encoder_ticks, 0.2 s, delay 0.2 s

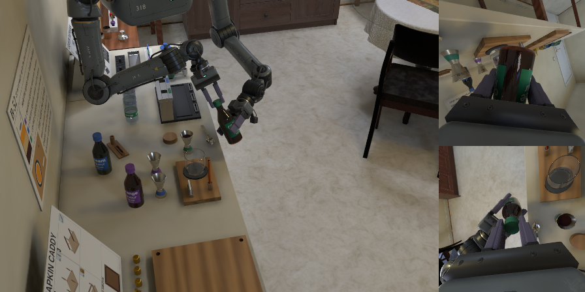R joints 15 12 -60 119 -25 -92 -74, 349 72 218, 47 19 -86, -22 -92 -33, 31. L joints -12 11 1 93 -62 -5 -35, 405 79 120, 44 -84 -32, 83 24 51, 62. Torso joints 698. Base. Camera 1696 -693 1251, -68 39 -62, 51 86 -3
2218,2184,1363,3397,1758,1003,1211,31,1915,2175,2062,3105,1345,1996,1651,62,698,0,0,2048

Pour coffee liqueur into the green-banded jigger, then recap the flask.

2251,2212,1288,3400,1981,1018,1631,20,1915,2173,2062,3107,1343,1996,1653,41,698,0,0,2048
